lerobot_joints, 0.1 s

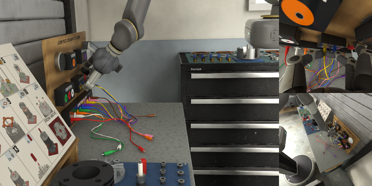R joints -12 50 -5 109 35 -26 62, 743 32 157, 68 -13 -72, 15 -94 30, 2, tips 0 -16 159, 30 95 176, 0 10 162, -30 95 176. Torso joints 902. Base. Camera 274 1131 411, 22 -94 -24, -97 -22 -3
{"j1.pos": -12.2, "j2.pos": 49.7, "j3.pos": -5.2, "j4.pos": 109.1, "j5.pos": 34.5, "j6.pos": -26.1, "j7.pos": 61.6, "grip.pos": 2, "thumb_x.pos": 0.0, "thumb_y.pos": -15.7, "thumb_z.pos": 159.3, "index_x.pos": 30.3, "index_y.pos": 94.6, "index_z.pos": 175.8, "middle_x.pos": 0.0, "middle_y.pos": 10.1, "middle_z.pos": 161.5, "ring_x.pos": -30.3, "ring_y.pos": 95.1, "ring_z.pos": 175.9, "t1.pos": 901.5, "forward.pos": 0.0, "left.pos": 0.0, "turn_left.pos": 0.0}

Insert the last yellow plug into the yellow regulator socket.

{"j1.pos": -12.3, "j2.pos": 49.6, "j3.pos": -5.3, "j4.pos": 109.0, "j5.pos": 34.5, "j6.pos": -26.1, "j7.pos": 61.6, "grip.pos": 6, "thumb_x.pos": 0.0, "thumb_y.pos": -19.7, "thumb_z.pos": 159.3, "index_x.pos": 30.3, "index_y.pos": 95.3, "index_z.pos": 175.9, "middle_x.pos": 0.0, "middle_y.pos": 14.1, "middle_z.pos": 161.5, "ring_x.pos": -30.3, "ring_y.pos": 94.8, "ring_z.pos": 176.0, "t1.pos": 901.6, "forward.pos": -0.1, "left.pos": 0.0, "turn_left.pos": 0.0}
